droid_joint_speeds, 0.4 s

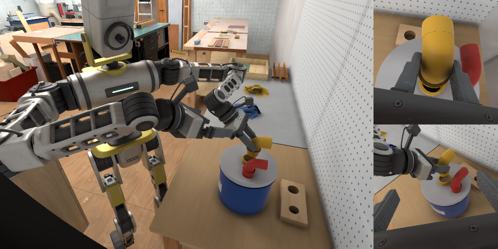R joints 94 23 -77 90 -57 48 -32, 449 115 436, -3 89 -46, 100 3 0, 110. L joints 73 69 -78 133 -146 93 91, 453 322 269, 66 37 -66, 50 -87 1, 39. Torso joints 461. Base. Camera 789 -189 732, -69 46 -56, 56 83 -1

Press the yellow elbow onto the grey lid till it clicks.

[0.00, 0.00, 0.00, 0.00, 0.00, 0.00, 0.00, 0.00, -0.03, -0.05, -0.02, 0.02, -0.05, 0.05, 0.06, 0.73, 0.000, 0.000, 0.000, 0.000]
